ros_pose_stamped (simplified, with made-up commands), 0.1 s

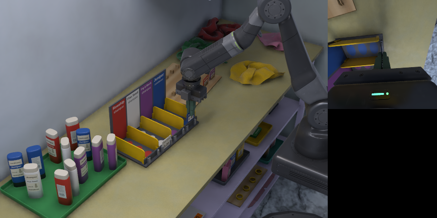R 504 152 85, -2 0 -100, -100 6 2, 2. Base. Camera -291 1509 1212, 46 -68 -58, -83 -56 0
pose: {position: {x: 0.5043, y: 0.1520, z: 0.0849}, orientation: {x: 0.686, y: -0.727, z: -0.010, w: 0.007}}
gripper: {position: 0.0017}
base: {forward: 0.0000, left: 0.0000, turn_left: 0.000}

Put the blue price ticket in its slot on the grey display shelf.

pose: {position: {x: 0.5050, y: 0.1512, z: 0.0771}, orientation: {x: 0.687, y: -0.727, z: -0.011, w: 0.009}}
gripper: {position: 0.0000}
base: {forward: 0.0000, left: 0.0001, turn_left: 0.000}
